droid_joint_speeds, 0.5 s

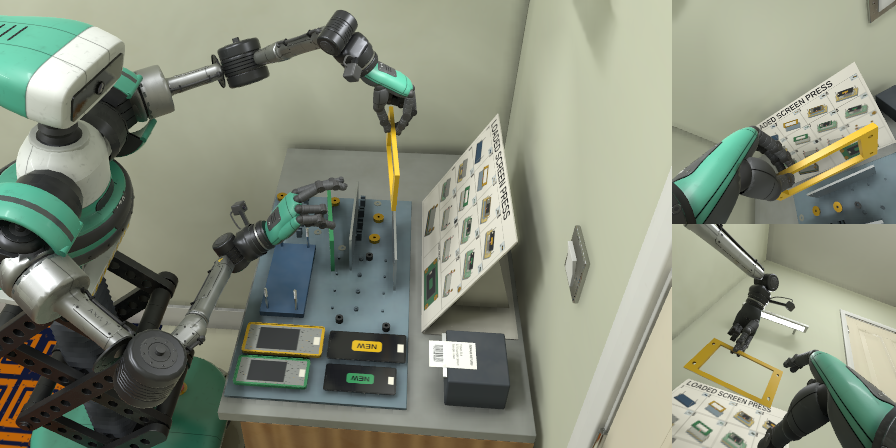R joints 72 30 -94 113 -60 -77 115, 555 46 242, 93 33 -14, 18 -11 98, 96, tips 15 -12 123, 23 106 124, 6 106 125, -10 40 66, -21 39 60. L joints 105 32 -63 76 58 -95 44, 660 180 339, 0 0 -100, -99 -16 0, 3, tips 15 -38 125, 24 -55 126, 6 -57 125, -10 -41 57, -22 -41 51. Torso joints 221. Base. Camera 680 -966 1080, -9 75 -66, 99 10 -2

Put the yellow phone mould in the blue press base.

[-0.03, -0.13, -0.04, -0.22, -0.23, -0.08, 0.16, 0.00, 0.000, 0.000, 0.000, 0.000, 0.000, 0.000, 0.000, 0.000, 0.000, 0.000, 0.000, 0.000, 0.000, 0.000, 0.000, -0.16, 0.02, -0.09, 0.59, -0.11, -0.30, 0.81, 1.00, 0.000, 0.000, 0.000, 0.000, 0.000, 0.000, 0.000, 0.000, 0.000, -0.002, -0.003, -0.003, -0.001, -0.003, -0.001, -0.001, 0.000, 0.000, 0.000]
